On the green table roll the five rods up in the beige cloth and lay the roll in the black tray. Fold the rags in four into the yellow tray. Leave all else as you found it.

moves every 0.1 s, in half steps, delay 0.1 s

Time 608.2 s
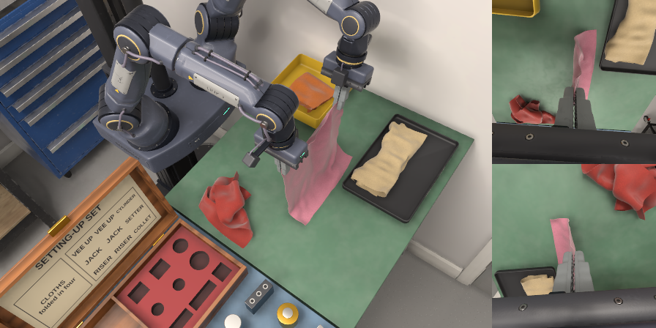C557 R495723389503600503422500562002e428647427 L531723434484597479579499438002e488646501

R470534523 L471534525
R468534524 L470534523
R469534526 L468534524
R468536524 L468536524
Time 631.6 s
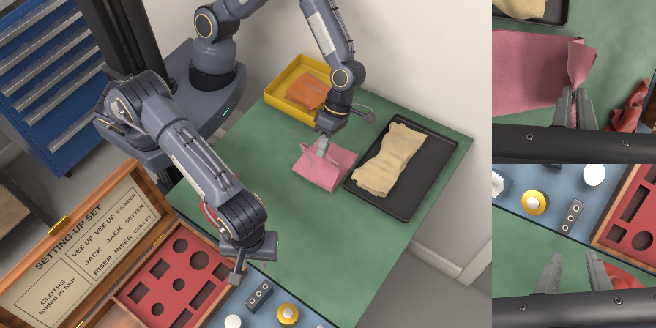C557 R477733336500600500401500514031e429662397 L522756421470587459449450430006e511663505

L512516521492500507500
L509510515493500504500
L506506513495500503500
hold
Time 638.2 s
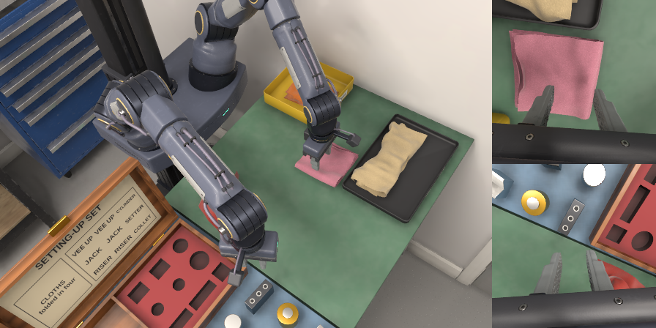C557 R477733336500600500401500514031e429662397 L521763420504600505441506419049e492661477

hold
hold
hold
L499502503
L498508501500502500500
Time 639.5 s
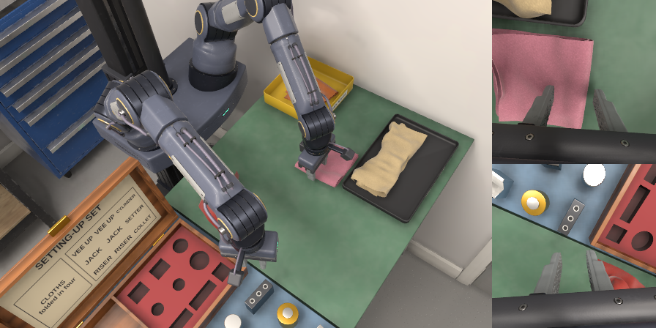C557 R477733336500600500401500514031e429662397 L519772418504600506440508421049e492666472

L499514503
L499512503
L499508503
L499506503
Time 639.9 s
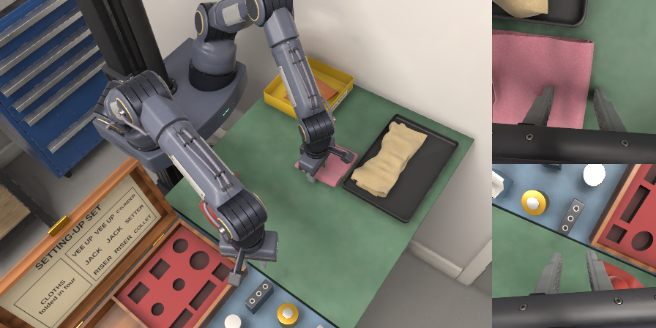C557 R477733336500600500401500514031e429662397 L519775418504600506440508420049e492668471

hold
hold
hold
L499504503502500499496
L500504504
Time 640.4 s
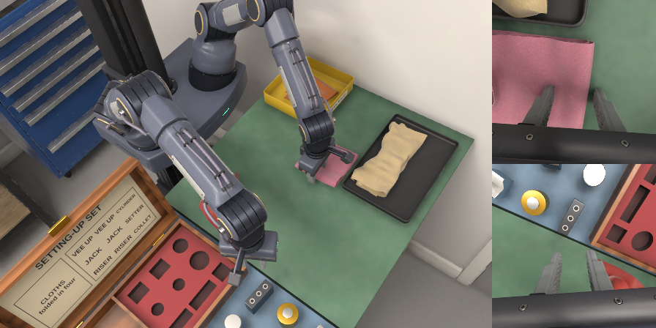C557 R477733336500600500401500514031e429662397 L519775418504600506440507420049e492668471

L501504506502500496492
L502504508
L506504510503500498493
L507504512503500498500
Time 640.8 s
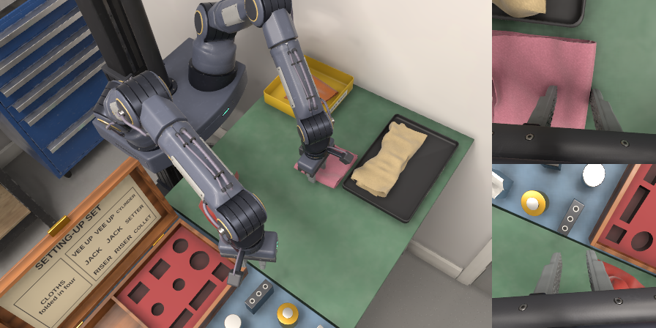C557 R477733336500600500401500515031e429662397 L519775418505600506440508421037e492668471

L507504512505500497496
L507504512
L507504512505500497494
L508504514506500494500
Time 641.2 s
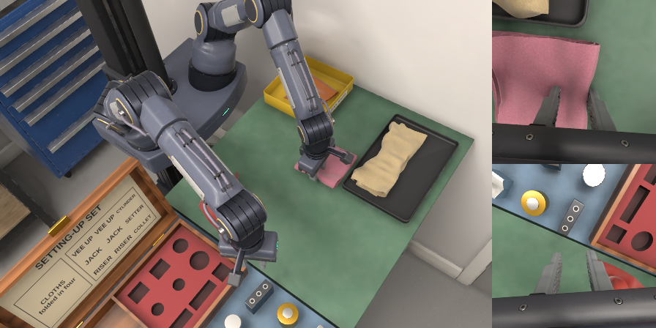C557 R477733336500600500401500515031e429662397 L520775418506599508440510421029e491668470

L507504512506500494495
L507504512507500496500
L508504514509500495494
L506504513508500493500
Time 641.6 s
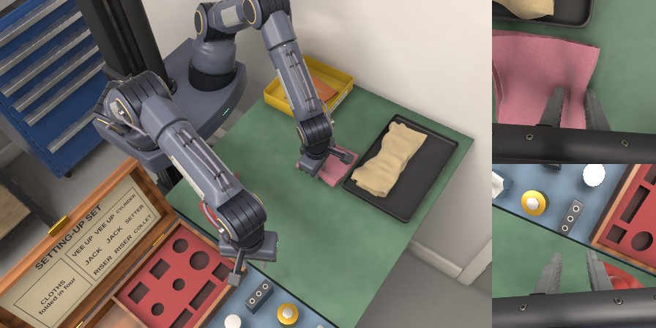C557 R477733336500600500401500514031e429662397 L521775419508599511440514421020e491668470

L506504513509500492495
L506504513511500491500
L506504513512500493495
L508506514510500494500
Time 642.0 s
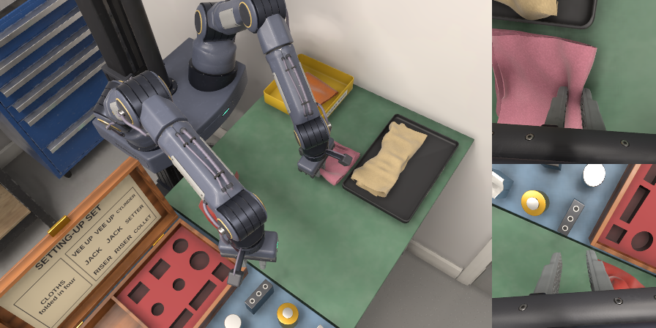C557 R477733336500600500401500514031e429662397 L521775420513598516441521422013e488669467

L507504512505500497496
L508504514
L507504512502500499494
L504504511502500499494
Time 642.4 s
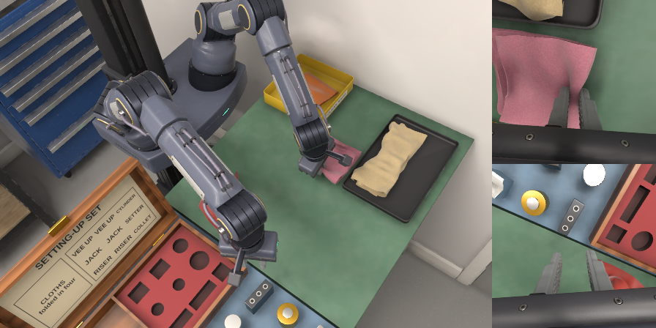C557 R477733336500600500401500514031e429662397 L522775421514597518441523423010e488669466

L503504510502500499495
L503504510502500499495
L503504510502500499495
hold
hold
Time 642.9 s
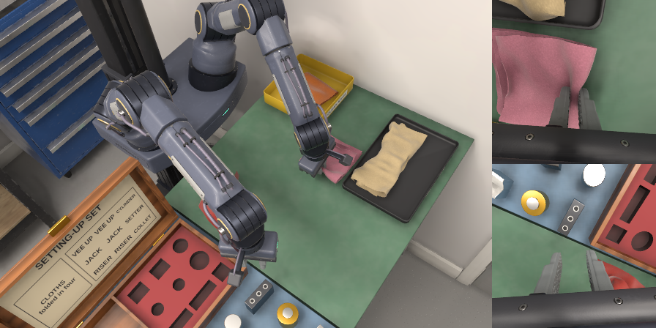C557 R477733336500600500401500514031e429662397 L522775421514597518441523423010e488669467

hold
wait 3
L502502508500500500508
L502502508498500501510
L502502508497500502500
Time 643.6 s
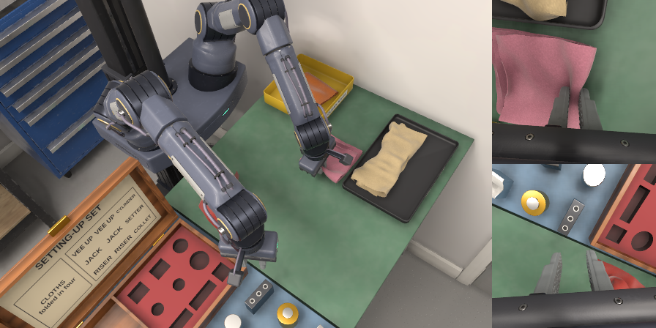C557 R477733336500600500401500514031e429662397 L523775422514597518441523423017e488668468

L499504503495500503496
L500502504493500504500
L500500504493500504500
L501500506494500506510
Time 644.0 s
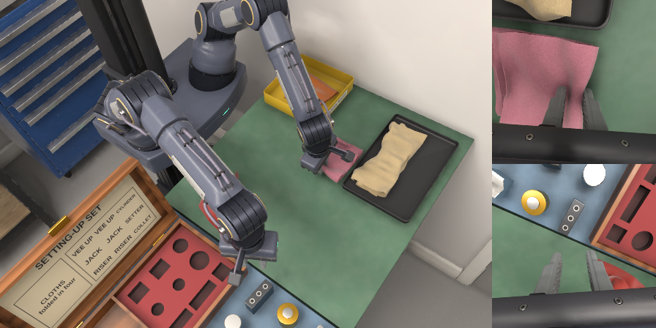C557 R477733336500600500401500514031e429662397 L523775423512598515440519422020e490668469

L500498504492500507508
L503496505491500505500
L502496503491500505507
L500496504493500504500
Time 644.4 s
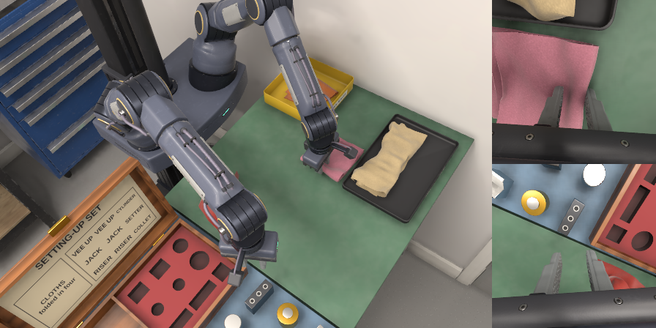C557 R477733336500600500401500514031e429662397 L524775423508599509440512421024e493666473

L500492504493500504500
L500488504493500504500
L500484504
L499480503498500504500
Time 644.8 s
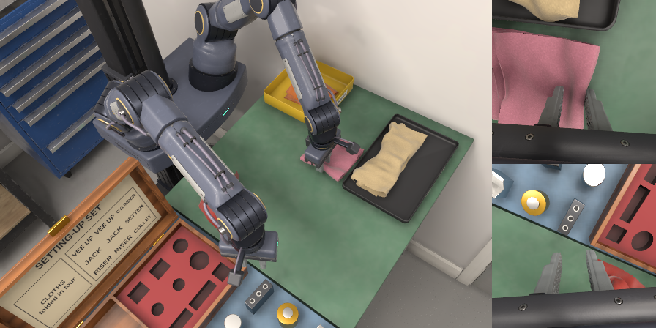C557 R477733336500600500401500514031e429662397 L524773424505600505439507421027e494665475

L499476503499500503507
L501478502
L499482503500500500507
L499486503
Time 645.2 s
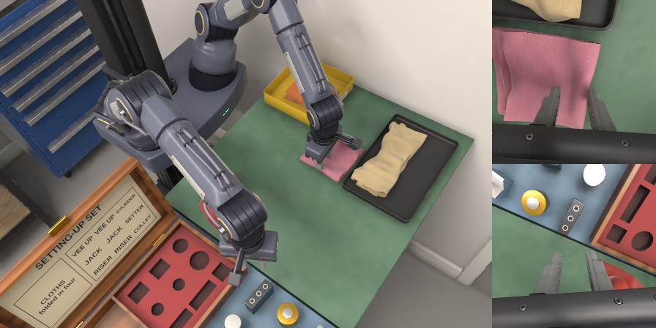C557 R477733336500600500401500514031e429662397 L524769424503600505439506421040e494663478

L499488503
L498490501
L498490501498500501509
L499492503
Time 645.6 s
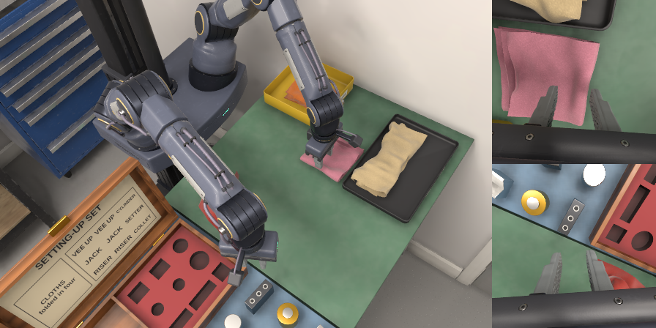C557 R477733336500600500401500514031e429662397 L524767424503600504439505421041e494662479

hold
hold
L498498501
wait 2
L498504501
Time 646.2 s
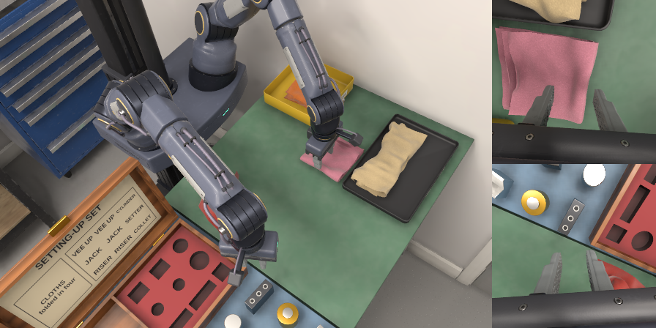C557 R477733336500600500401500514031e429662397 L524766424503600504439505421050e494662479

L500510500
L500520500
L499524498498500501500
L497522499
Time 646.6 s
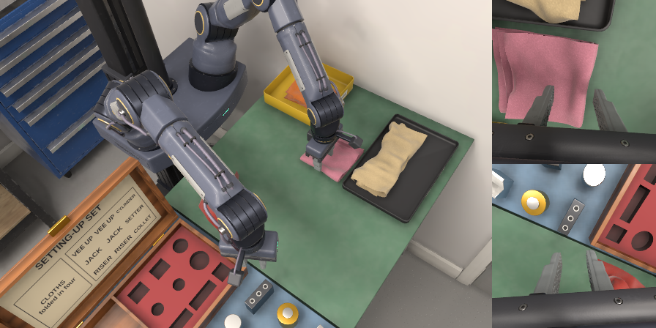C557 R477733336500600500401500514031e429662397 L524769423503600504439505421050e494663478

L498518501
L498516501
L498514501
L500512500
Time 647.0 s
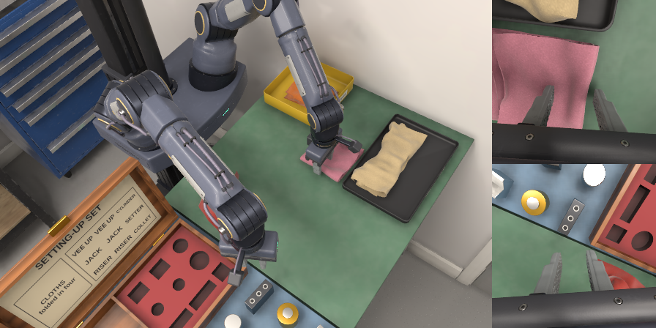C557 R477733336500600500401500514031e429662397 L524773423502600503439504421050e495665477

L499512503
L499510503
L499508503
hold
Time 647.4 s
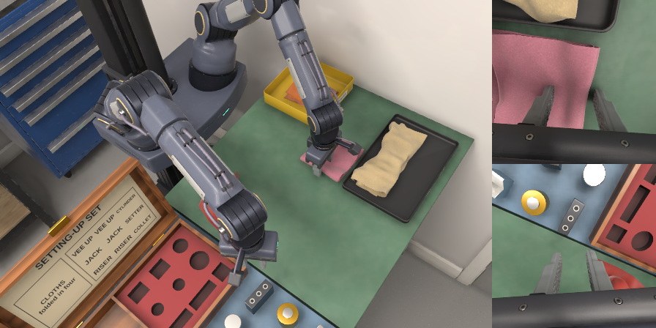C557 R477733336500600500401500514031e429662397 L524775423502600503439504421049e496666476

hold
hold
L499506503498500501497
L500506504
L501506506498500501493
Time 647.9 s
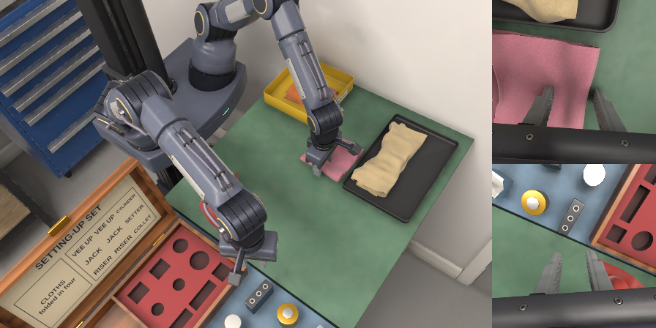C557 R477733336500600500401500514031e429662397 L524775423502600503439504421049e496666476

L501506506
L502506508500500500489
L501506506
L501506506500500500496
